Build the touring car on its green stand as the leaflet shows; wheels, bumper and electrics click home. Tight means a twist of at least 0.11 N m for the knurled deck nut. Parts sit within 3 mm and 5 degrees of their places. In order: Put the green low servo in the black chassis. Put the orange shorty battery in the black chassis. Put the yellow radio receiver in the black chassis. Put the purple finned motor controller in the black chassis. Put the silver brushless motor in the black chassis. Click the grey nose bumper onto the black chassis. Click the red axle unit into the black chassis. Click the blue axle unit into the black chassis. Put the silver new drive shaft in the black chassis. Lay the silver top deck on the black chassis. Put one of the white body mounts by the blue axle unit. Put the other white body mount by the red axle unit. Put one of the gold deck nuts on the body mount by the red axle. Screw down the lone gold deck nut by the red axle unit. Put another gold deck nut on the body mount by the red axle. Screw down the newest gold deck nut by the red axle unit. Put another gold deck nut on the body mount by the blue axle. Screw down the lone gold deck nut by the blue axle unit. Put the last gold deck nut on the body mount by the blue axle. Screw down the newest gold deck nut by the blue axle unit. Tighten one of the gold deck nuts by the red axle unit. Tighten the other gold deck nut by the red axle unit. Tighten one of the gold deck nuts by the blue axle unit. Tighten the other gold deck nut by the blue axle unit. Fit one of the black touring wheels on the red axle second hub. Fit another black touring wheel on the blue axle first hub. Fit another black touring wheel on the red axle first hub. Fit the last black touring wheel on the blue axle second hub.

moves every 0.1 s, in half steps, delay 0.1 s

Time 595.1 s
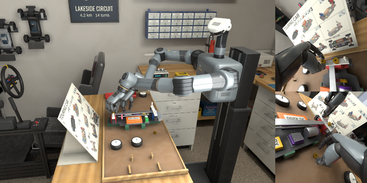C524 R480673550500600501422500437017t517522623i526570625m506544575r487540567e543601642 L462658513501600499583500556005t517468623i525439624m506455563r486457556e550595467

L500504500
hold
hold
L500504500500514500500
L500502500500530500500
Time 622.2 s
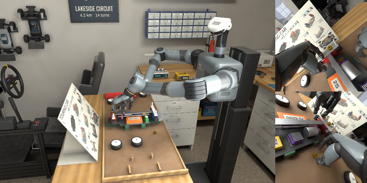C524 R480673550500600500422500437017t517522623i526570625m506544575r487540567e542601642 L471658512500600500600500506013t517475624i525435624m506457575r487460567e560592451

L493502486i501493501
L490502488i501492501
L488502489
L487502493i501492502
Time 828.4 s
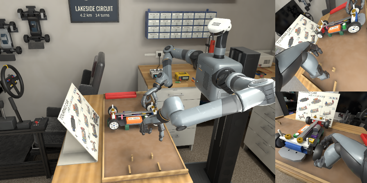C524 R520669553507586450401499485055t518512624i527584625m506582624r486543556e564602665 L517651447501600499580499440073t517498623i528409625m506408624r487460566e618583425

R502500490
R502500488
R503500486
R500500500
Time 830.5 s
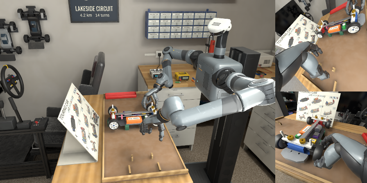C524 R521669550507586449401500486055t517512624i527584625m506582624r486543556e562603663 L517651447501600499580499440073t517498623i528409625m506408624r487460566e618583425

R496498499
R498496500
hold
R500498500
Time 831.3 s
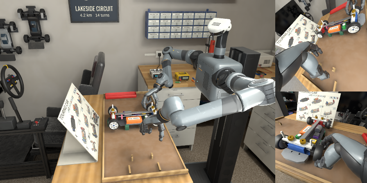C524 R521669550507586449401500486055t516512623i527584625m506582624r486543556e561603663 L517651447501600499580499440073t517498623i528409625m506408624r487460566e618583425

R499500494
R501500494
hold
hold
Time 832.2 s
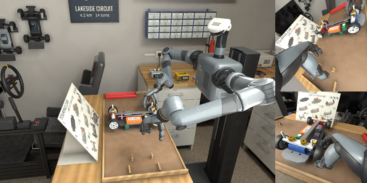C524 R521668549506586450401500487055t515512623i527584625m506582624r486543556e560604662 L517651448501600499580498440073t517498623i528409625m506408624r487460566e618583426

R506500471t506544487m500478494
L500504492
L502504490
R508500473
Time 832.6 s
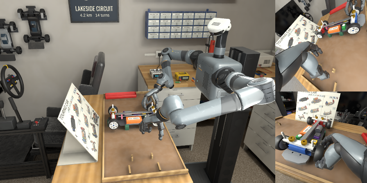C524 R521668548506586450401500489055t513511623i527583624m506582624r486543556e559605661 L517651448501600499580498440073t517498623i528409625m506408624r487460566e618583426

hold
R507500477
R504500489
R502500498t506535493i499485498m500483496
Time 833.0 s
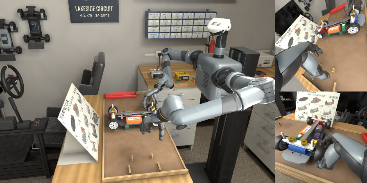C524 R521668548506586450401501489055t512511623i527583624m506582624r486543556e559605661 L517651448501600499580498440073t517498623i528409625m506408624r487460566e618583426

R502500500t501512499i500495500m500494499 L499502496
Rt499500500i500501500m500501500 L498500500
R502500498t498499500i500501500m500501500 L497500504
R502500498t499499500i500501500m500502500 L497500504
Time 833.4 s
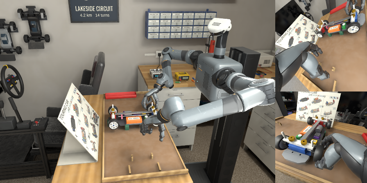C524 R521668549507586450401500487057t513510623i527584625m506583624r486543556e560605662 L517651447501600499580499440073t517498623i528409625m506408624r487460566e619583425

R502500498t499499499i500502500m500502500
Rt500495499i500505500m500505500r500499502
R502500500t502489500i501512500m500512500r500499505
Rt503492501i501509500m500512500r500499505
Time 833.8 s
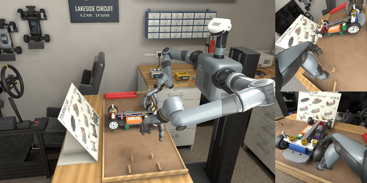C524 R521668548507586449401500486063t512507623i527587625m506586624r486543557e561605662 L517651447501600499580499440073t517498623i528409625m506408624r487460566e618583425

Rt504497501i500503500m500505500r500499505
Rt503502500i500497500m500498500r500499505
Ri500496500m500495500r500499504 L500500498
R500500498r500499503
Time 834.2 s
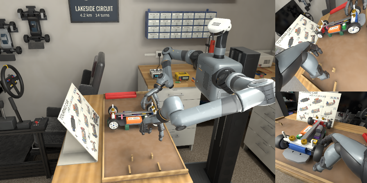C524 R521668549507586449401500486078t516500623i528594625m506595624r487541563e561605663 L517651447501600499580499440073t517498623i528409625m506408624r487460566e618583425

Rt500501500r500499502 L502500498
hold
hold
R499490506
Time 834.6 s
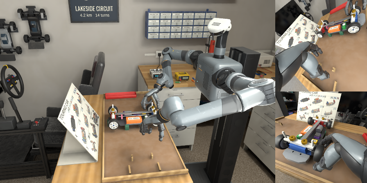C524 R521668549507586449401500486073t517502623i528591625m506592624r487540566e561605663 L517651447501600499580499440073t517498623i528409625m506408624r487460566e618583426

R498480512
R497468516e512464511 Le500500500
R497460516502500500500t500498500i500502500m500502500e511452508
R495464515506500501500t500497500i500503500m500503500e501428496
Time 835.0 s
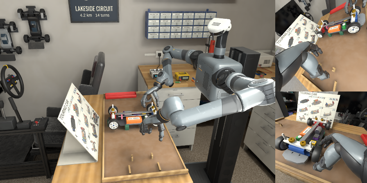C524 R521665551507586450401500486073t517502623i528591625m506592624r487540567e563601664 L517651447501600499580499440073t517498623i528409625m506408624r487460566e618583426

R488472518508500502500i500503500m500503500e496408487
R483476521510500500500e498404479
R484476519510500500500e502416480
R483474523514500501500e507426483
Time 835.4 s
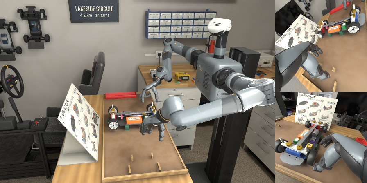C524 R518658555506589455401500486079t517499623i528594625m506595624r487540567e563579661 L517651447501600499580499440073t517498623i528409625m506408624r487460566e618583425

R467464544524500503500e519428486
R448452567536500505500e530440494
R439452578542500506500e527460499
R441460578544498505500e516478499
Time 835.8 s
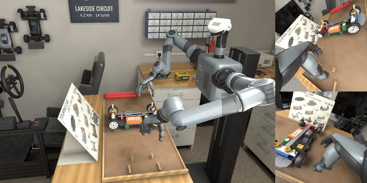C524 R511651565504595470401500486079t517499623i528594625m506595624r487540567e567569660 L517651447501600499580499440073t517498623i528409625m506408624r487460566e618583425

R448474567538498504500e504492499
R459490553530500504500
R475506532520500504500
R489514514510500502500
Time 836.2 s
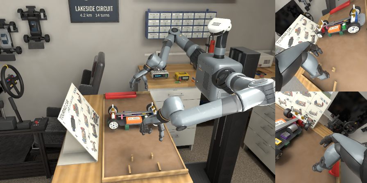C524 R500646580501600496401500486079t517499623i528594625m506595624r487540567e569566660 L517651447501600499580499440073t517498623i528409625m506408624r487460566e618583425

hold
R500504500
hold
hold
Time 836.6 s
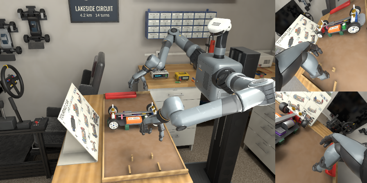C524 R498648582500600501401500486079t517499623i528594625m506595624r487540567e568566659 L517651447501600499580499440073t517498623i528409625m506408624r487460566e618583425

hold
hold
hold
hold
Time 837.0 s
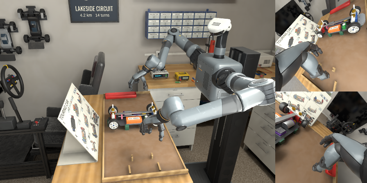C524 R498648582500600501401500486079t517499623i528594625m506595624r487540567e567566659 L517651447501600499580499440073t517498623i528409625m506408624r487460566e618583425

hold
hold
hold
hold
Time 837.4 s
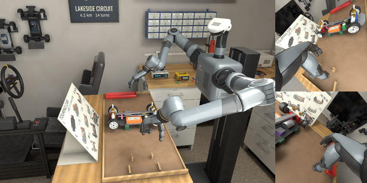C524 R499648582500600501401500486079t517499623i528594625m506595624r487540567e567566659 L517651447501600499580499440073t517498623i528409625m506408624r487460566e618583425

done
